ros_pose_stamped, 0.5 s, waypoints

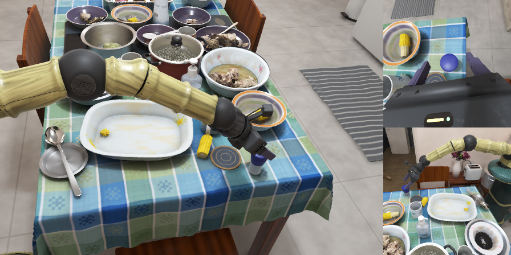R 881 47 872, 68 14 -72, 21 -98 2, 88. Camera 488 -512 1549, 22 68 -70, 97 -23 8
pose: {position: {x: 0.8807, y: 0.0472, z: 0.8718}, orientation: {x: -0.921, y: -0.102, z: -0.373, w: 0.033}}
gripper: {position: 0.0879}

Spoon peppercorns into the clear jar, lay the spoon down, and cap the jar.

pose: {position: {x: 0.8620, y: 0.0438, z: 0.9253}, orientation: {x: -0.922, y: -0.103, z: -0.371, w: 0.032}}
